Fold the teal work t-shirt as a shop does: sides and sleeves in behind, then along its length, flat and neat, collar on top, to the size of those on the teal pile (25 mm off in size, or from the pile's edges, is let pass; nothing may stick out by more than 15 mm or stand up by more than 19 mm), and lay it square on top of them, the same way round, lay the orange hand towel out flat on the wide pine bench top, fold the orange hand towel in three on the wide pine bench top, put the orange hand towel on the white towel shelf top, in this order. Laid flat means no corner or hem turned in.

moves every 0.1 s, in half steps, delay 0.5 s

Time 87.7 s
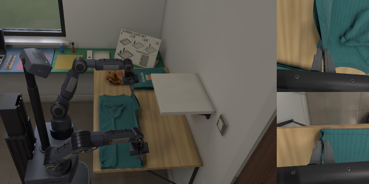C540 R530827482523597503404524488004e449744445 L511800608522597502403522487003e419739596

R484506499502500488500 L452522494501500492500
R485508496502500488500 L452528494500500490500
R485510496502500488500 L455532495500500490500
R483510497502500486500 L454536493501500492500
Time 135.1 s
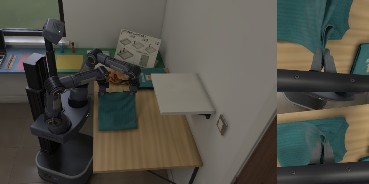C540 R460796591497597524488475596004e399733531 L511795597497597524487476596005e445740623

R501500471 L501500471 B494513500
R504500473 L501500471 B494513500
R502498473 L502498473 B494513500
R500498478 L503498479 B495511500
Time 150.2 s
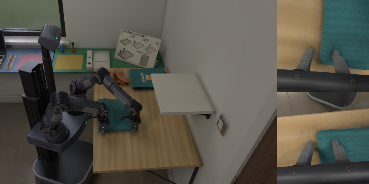C540 R466841545499600509487491599041e413738504 L518841552499600509486491599041e458754587

B502495500
B502495500
B502495500
B502495500
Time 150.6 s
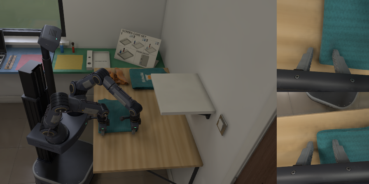C540 R466841543499600509487490599041e413738502 L518841550499600509486491599041e459753585

B502495500
B502495500
B502495500
B503495500
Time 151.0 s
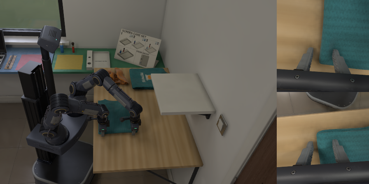C540 R466841541499600509487490599041e414738500 L518841547499600509486491599041e459753583

B503495500
B502496500
B501496500
B502496500
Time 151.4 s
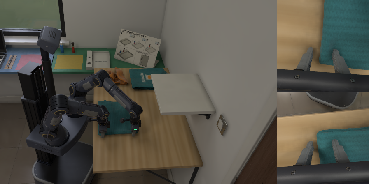C540 R467841539499600509487491599041e414738497 L518841545499600509486491599041e459753581

B502496500
B502496500
B501496500
B501496500
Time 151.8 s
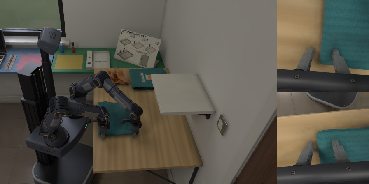C540 R467841536499600510487490599041e414738495 L519841543499600509486491599041e459753579

B501497500
B502498500
B501498500
B501498500
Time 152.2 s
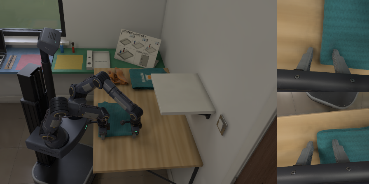C540 R467841535499600509487491599041e414738493 L519841541499600509486491599041e460753577

B501498500
hold
B500499500
hold
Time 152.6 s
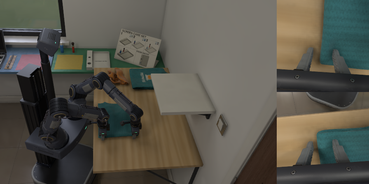C540 R467841533499600509487491599041e415738492 L519841540499600509486491599041e460753575

hold
B500499500
hold
hold
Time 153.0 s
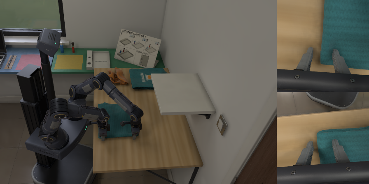C540 R468841532499600509487490599041e415738491 L519841539499600509486491599041e460753575

B501499500
B501498500
B501498500
B501498500
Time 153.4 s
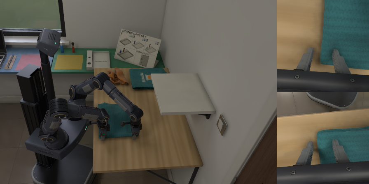C540 R467841532499600509487491599041e415738491 L519841539499600509486491599041e460753574

B502497500
B502497500
B501497500
B501496500
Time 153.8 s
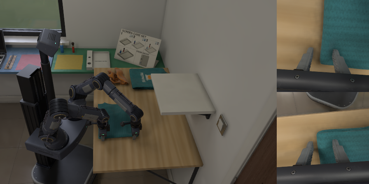C540 R468841532499600509487491599041e415738491 L519841538499600509486491599041e460753574

B502496500
B502496500
B502496500
B502495500
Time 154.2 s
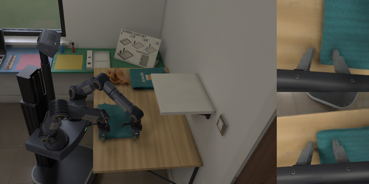C540 R468841530499600509487490599041e415738489 L520841536499600509486491599041e460753572

B502495500
B502495500
B502496500
B502496500
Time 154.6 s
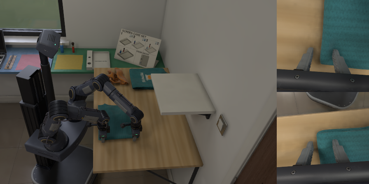C540 R468841528499600509487491599041e415738487 L520841535499600509486491599041e460753570

B502495500
B502495500
B502495500
B502495500
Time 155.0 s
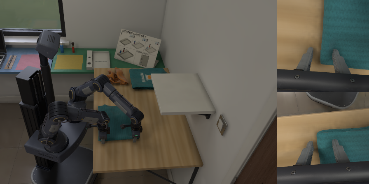C540 R468841526499600509487490599041e416738485 L520841532499600509486491599041e461753568

B502495500
B502495500
B502495500
B502496500
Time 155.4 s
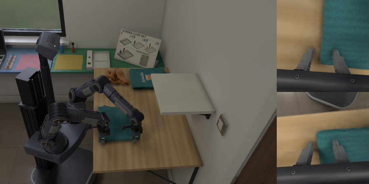C540 R469841524499600509487490599041e416738482 L520841530499600509486491599041e461753566

B502496500
B502496500
B501496500
B501497500
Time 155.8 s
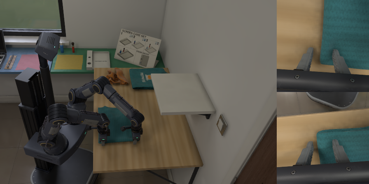C540 R469841521499600509487490599041e416738480 L521841528499600509486491599041e461753563

B501497500
B502497500
B502497500
hold
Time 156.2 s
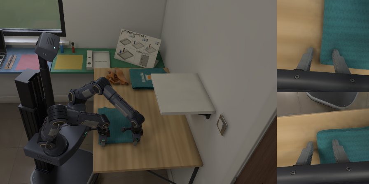C540 R469841520499600509487490599041e416738478 L521841526499600509486491599041e461753562

B500498500
hold
B501499500
hold
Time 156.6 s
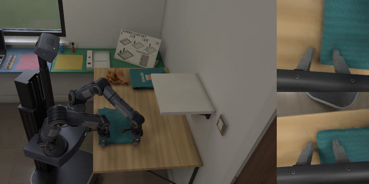C540 R469841518499600509487491599041e417738477 L521841524499600509486491599041e462753560

hold
hold
hold
B500499500
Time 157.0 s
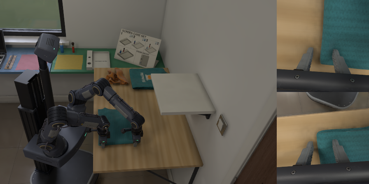C540 R469841517499600510487490599041e417738476 L521841524499600509486491599041e462753560

B500498500
B501498500
B501498500
B501498500
B501497500
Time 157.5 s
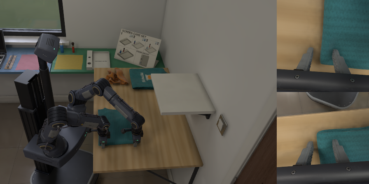C540 R469841517499600509487491599041e417738476 L521841524499600509486491599041e462753559

B501497500
B501497500
B502496500
B502496500
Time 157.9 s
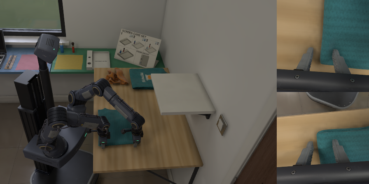C540 R470841516499600509487491599041e417738475 L521841523499600509486491599041e462753558

B502496500
B502496500
B502495500
B502495500
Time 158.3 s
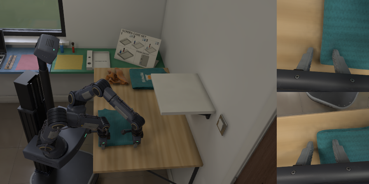C540 R470841515499600509487491599041e417738473 L522841521499600509486491599041e462753557

B502495500
B502496500
B502496500
B502495500
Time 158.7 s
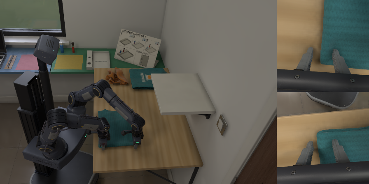C540 R470841513499600509487491599041e417738472 L522841520499600509486491599041e462753555

B502495500
B502495500
B502495500
B502495500
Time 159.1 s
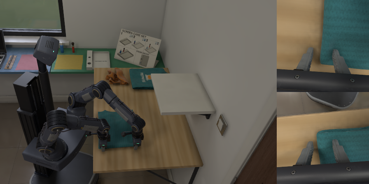C540 R470841511499600509487490599041e418738469 L522841517499600509486491599041e463753553

B502495500
B502495500
B502496500
B502496500
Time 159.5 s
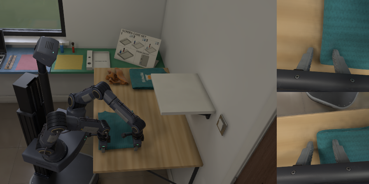C540 R471841508499600509487491599041e418738467 L522841515499600509486491599041e463753550

B502496500
B502496500
B501497500
B501497500
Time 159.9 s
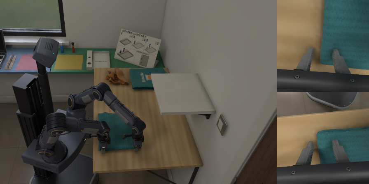C540 R471841506499600509487490599041e418738465 L523841512499600509486491599041e463753548

B501497500
B501497500
B501498500
B501498500
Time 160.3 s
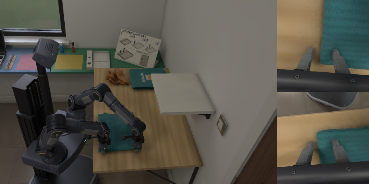C540 R471841504499600509487490599041e418738463 L523841510499600509486491599041e463753546

B501498500
hold
hold
hold
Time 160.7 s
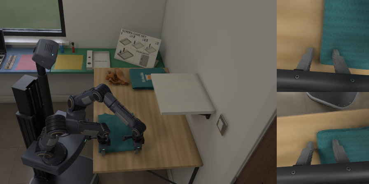C540 R471841503499600509487490599041e418738462 L523841509499600509486491599041e464753545

B502496500
B506486501
B512473501
B517461500
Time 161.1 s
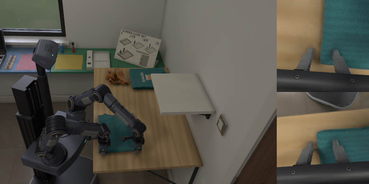C540 R471841502499600510487490599041e419738461 L523841509499600509486491599041e464753544

B520454500
B520452500
B518458500
B514468500
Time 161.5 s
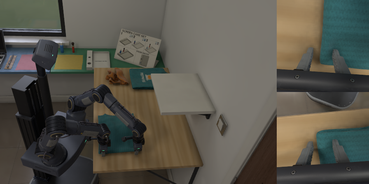C540 R472841499499600509487491599041e420738454 L524841505499600509485491599041e465754538

B508482500
hold
hold
hold
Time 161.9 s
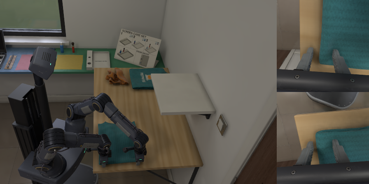C540 R475842476499600510487490599041e422738433 L527841483499600510485490598041e467753517

hold
R500500500500500500500 L498498500
hold
R498500500
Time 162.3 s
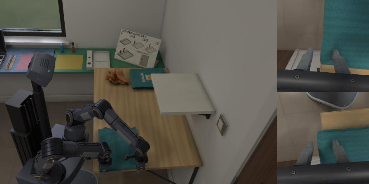C540 R476841469499600509487490599040e423738428 L527841476499600509485491598041e468753512

hold
hold
R501500494 L501502494500500500500
R502500488 L502502488
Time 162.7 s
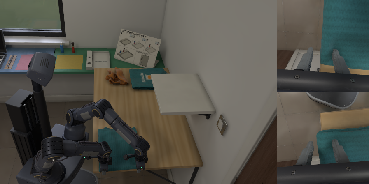C540 R476841469499600510487490599041e423738428 L527841476499600509485491599041e468753512

R503502481 L503502481
R501502482500500500500 L501500482500500500500
R500500486504500499500 L500502486504500499500
R500502490508500501507 L500502490508500501507
R501500492516500501500 L501500494517500503500
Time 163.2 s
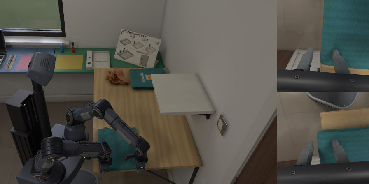C540 R476841468499600510487490599041e422738428 L528841474499600509485491598041e468754511

R499498494523500502513 L501498496523500504513
R499498494529500505500 L499498494529500503500
R500500498535500504519 L499500496535500504510
R500504498537500504500 L500504498537500506500
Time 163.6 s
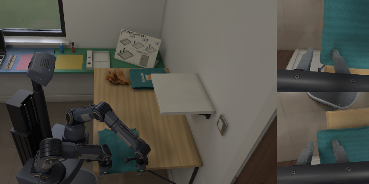C540 R476842465499599513487487598041e421738425 L528841471499599513485487598041e469757507

R498508502537500504504 L500508502537500504504
R499508506533500505500 L497510507533500505500
R498508512531500505500 L496510513531500505500
R496506525523500502500 L494508527523500502500
